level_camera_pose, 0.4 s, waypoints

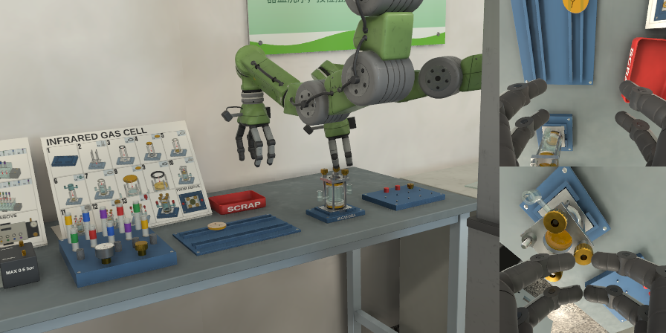R 245 336 1466, 14 99 -2, 14 0 99, 14, tips 18 -14 131, 18 16 131, -18 8 130, -18 -8 131. L 0 288 1420, 0 100 0, -45 0 89, 74, tips 19 45 146, 18 -45 147, -18 -45 146, -18 45 146. Base. Camera 467, -1 21 98, 100 5 0
R561584617514599498514500599014t500500500i500500500m500500500r500500500 L500572605500600500455500589074t500500500i500500500m500500500r500500500 B500500500

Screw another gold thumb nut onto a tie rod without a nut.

R560584614510599489574500567000t500505497i500493496m500494496r500507496 Lr500501500
